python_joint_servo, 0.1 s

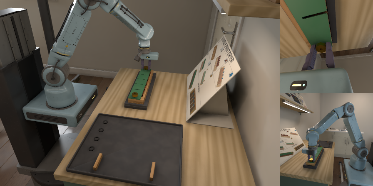R joints -16 24 15 108 -23 57 -71, 469 217 66, 0 1 -100, -100 -1 0, 26. Torso joints 354. Base. Camera 655 -872 575, -16 84 -53, 98 20 2
arm.servo_j([-0.280, 0.413, 0.266, 1.892, -0.400, 0.991, -1.235])
arm.gripper.move(0.026)
torso.move(0.354)
base.move(0.000, 0.000, 0.000)

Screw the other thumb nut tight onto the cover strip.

arm.servo_j([-0.377, 0.418, 0.157, 1.875, -0.354, 1.000, -0.812])
arm.gripper.move(0.000)
